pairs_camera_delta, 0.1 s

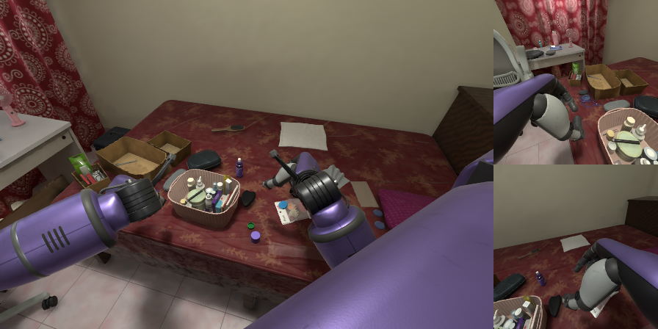R 115 43 891, -48 24 84, 68 -50 54, 51, tips 26 27 218, 26 132 220, 10 76 130, -17 71 115, -37 68 104. L -358 124 861, 11 34 93, 95 24 -20, 3, tips 29 -61 196, 31 -104 198, 11 -76 129, -17 -71 115, -37 -68 104. Camera 859, 1 -76 -65

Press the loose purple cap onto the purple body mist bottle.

R: position x=-28 y=+49 z=-4 rotation rx=-3.6 ry=+1.7 rz=-0.5 grip=-3 thumb thumb_x=+0 thumb_y=-1 thumb_z=+0 index index_x=+0 index_y=-2 index_z=+0 middle middle_x=+0 middle_y=+0 middle_z=+0 ring ring_x=+0 ring_y=+0 ring_z=+1 little little_x=+0 little_y=+0 little_z=+0 | L: position x=-39 y=+20 z=-31 rotation rx=+3.0 ry=-1.7 rz=-3.4 grip=-1 thumb thumb_x=+0 thumb_y=+0 thumb_z=+0 index index_x=+1 index_y=+1 index_z=+0 middle middle_x=+0 middle_y=+0 middle_z=+0 ring ring_x=+0 ring_y=+0 ring_z=+0 little little_x=+1 little_y=+0 little_z=+0
